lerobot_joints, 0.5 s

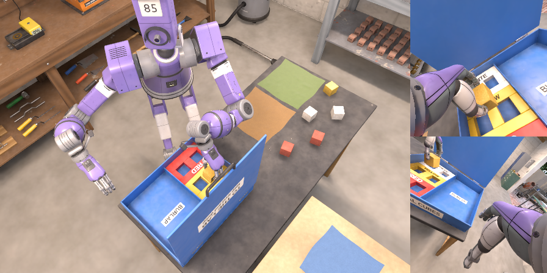R joints 29 55 25 114 73 -90 -14, 432 -390 179, 0 0 -100, 91 42 0, 96, tips 15 -12 123, 21 106 124, 4 106 125, -13 107 122. L joints 75 15 -50 107 17 -115 79, 521 39 129, -4 -11 -99, -88 -47 8, 44, tips 15 -17 124, 23 -76 125, 6 -76 125, -10 -43 56. Torso joints 422. Base. Camera 1097 -105 1300, -54 12 -83, 31 95 -6
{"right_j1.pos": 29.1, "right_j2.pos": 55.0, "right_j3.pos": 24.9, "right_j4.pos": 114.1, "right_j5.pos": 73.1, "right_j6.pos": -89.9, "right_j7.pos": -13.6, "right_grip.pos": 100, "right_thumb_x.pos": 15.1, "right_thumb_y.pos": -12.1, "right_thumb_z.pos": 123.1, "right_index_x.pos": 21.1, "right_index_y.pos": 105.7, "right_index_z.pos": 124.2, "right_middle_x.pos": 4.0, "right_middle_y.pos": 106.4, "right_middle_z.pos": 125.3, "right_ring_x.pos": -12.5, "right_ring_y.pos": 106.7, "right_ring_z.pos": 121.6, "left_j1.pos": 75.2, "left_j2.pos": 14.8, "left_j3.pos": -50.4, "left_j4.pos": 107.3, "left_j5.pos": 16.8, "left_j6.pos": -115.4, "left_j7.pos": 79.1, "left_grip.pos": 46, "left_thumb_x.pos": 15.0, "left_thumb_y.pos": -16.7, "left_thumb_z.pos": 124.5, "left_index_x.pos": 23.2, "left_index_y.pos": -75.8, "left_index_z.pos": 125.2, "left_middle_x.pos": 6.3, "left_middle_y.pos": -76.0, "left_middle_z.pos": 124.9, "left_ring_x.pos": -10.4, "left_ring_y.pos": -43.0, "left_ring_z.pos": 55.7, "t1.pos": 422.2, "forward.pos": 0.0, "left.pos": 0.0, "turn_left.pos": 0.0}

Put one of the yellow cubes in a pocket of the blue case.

{"right_j1.pos": 29.0, "right_j2.pos": 54.9, "right_j3.pos": 25.0, "right_j4.pos": 114.1, "right_j5.pos": 73.1, "right_j6.pos": -89.9, "right_j7.pos": -13.7, "right_grip.pos": 100, "right_thumb_x.pos": 14.9, "right_thumb_y.pos": -12.0, "right_thumb_z.pos": 123.1, "right_index_x.pos": 21.1, "right_index_y.pos": 105.6, "right_index_z.pos": 124.2, "right_middle_x.pos": 3.9, "right_middle_y.pos": 106.3, "right_middle_z.pos": 125.3, "right_ring_x.pos": -12.6, "right_ring_y.pos": 106.7, "right_ring_z.pos": 121.6, "left_j1.pos": 79.1, "left_j2.pos": 13.1, "left_j3.pos": -63.4, "left_j4.pos": 101.0, "left_j5.pos": 20.7, "left_j6.pos": -108.9, "left_j7.pos": 91.9, "left_grip.pos": 31, "left_thumb_x.pos": 17.1, "left_thumb_y.pos": -44.5, "left_thumb_z.pos": 117.5, "left_index_x.pos": 21.9, "left_index_y.pos": -60.8, "left_index_z.pos": 122.2, "left_middle_x.pos": 5.6, "left_middle_y.pos": -64.7, "left_middle_z.pos": 121.9, "left_ring_x.pos": -10.6, "left_ring_y.pos": -42.2, "left_ring_z.pos": 56.4, "t1.pos": 422.4, "forward.pos": 0.2, "left.pos": 0.2, "turn_left.pos": 0.0}
